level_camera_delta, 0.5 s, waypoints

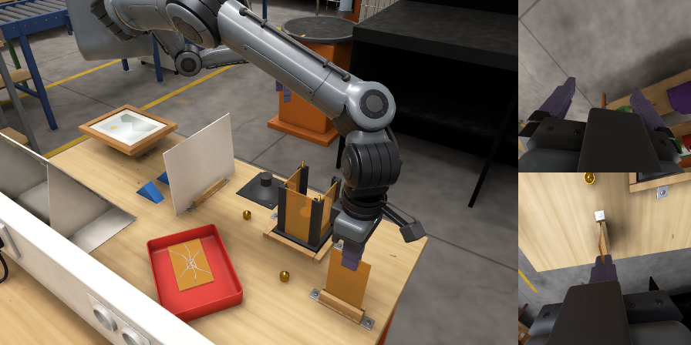R 161 540 472, 0 100 0, 58 0 82, 2. L 93 681 1464, 0 100 0, 25 0 -97, 94. Base. Camera 684, 0 59 81, 100 1 0

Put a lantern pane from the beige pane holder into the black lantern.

R498398525501500501498 L500500499 B500500500
